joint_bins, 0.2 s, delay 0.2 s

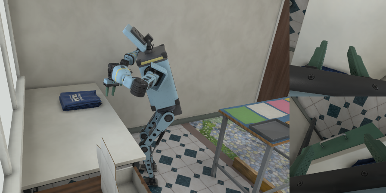R joints 118 77 -114 140 69 -69 50, 347 -297 924, 20 8 -98, -28 96 3, 100. L joints 134 79 -98 135 97 -93 6, 353 335 1069, 15 0 -99, 76 64 11, 41. Torso joints 458. Base. Camera 106 1923 1769, -1 -91 -40, -100 -2 6

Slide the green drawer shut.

128 128 128 128 128 128 128 232 128 128 128 128 128 128 128 95 128 128 128 128
